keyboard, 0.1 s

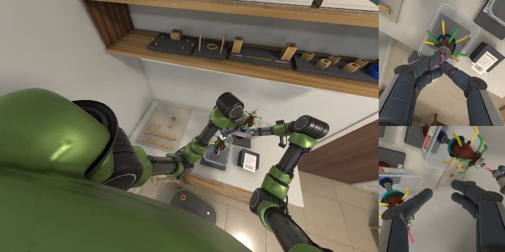R 358 592 349, -65 69 30, -75 -55 -36, 30, tips 0 -24 146, 12 23 147, -12 23 147. L 190 567 330, -10 99 4, 99 10 13, 0, tips 0 5 146, 12 -8 147, -12 -4 145. Base. Camera 920, 0 83 55, 100 0 0

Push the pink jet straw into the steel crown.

R> x1 L> f2
